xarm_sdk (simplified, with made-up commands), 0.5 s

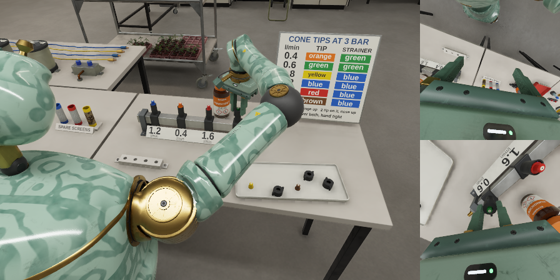R 576 -379 129, 0 1 -100, 63 78 1, 28. L 292 166 372, 1 0 -100, 0 100 0, 110. Base. Camera -195 -344 674, 75 6 -66, 5 -100 -4
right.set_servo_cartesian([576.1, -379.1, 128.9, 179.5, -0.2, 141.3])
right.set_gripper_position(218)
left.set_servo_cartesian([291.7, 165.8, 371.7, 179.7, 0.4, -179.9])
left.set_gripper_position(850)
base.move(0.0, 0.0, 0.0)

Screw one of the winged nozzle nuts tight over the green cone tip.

right.set_servo_cartesian([575.0, -379.2, 128.2, 180.2, -0.3, 80.5])
right.set_gripper_position(173)
left.set_servo_cartesian([291.1, 165.8, 371.8, 179.7, 0.4, -179.9])
